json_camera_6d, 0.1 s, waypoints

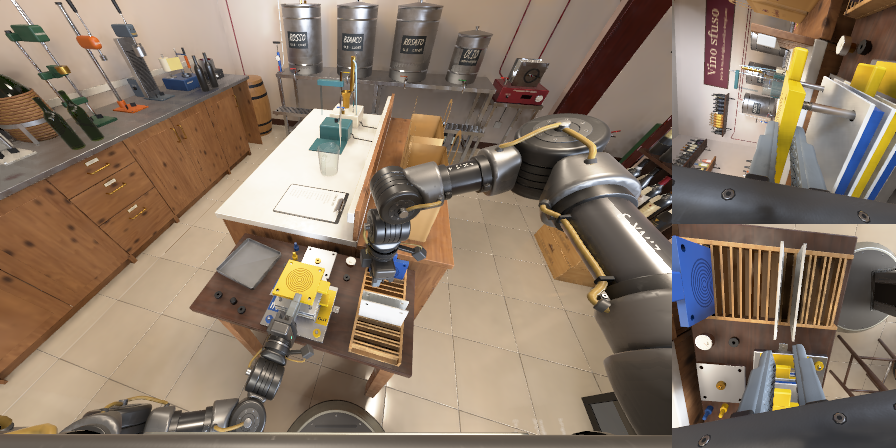R 105 146 607, 0 69 72, 5 72 -69, 19. L -116 230 682, 26 -68 69, -2 71 71, 14. Base. Head 0 46. Camera 1614, 0 -70 -72
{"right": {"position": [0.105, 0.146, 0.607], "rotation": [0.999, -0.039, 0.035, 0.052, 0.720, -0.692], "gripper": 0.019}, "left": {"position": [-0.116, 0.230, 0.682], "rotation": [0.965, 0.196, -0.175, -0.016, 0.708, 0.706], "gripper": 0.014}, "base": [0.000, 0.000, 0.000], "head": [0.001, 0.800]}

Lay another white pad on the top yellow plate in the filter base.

{"right": {"position": [0.125, 0.188, 0.622], "rotation": [0.967, 0.181, -0.178, -0.254, 0.698, -0.670], "gripper": 0.019}, "left": {"position": [-0.116, 0.236, 0.689], "rotation": [0.965, 0.202, -0.169, -0.026, 0.712, 0.702], "gripper": 0.000}, "base": [0.001, 0.000, 0.000], "head": [-0.014, 0.800]}
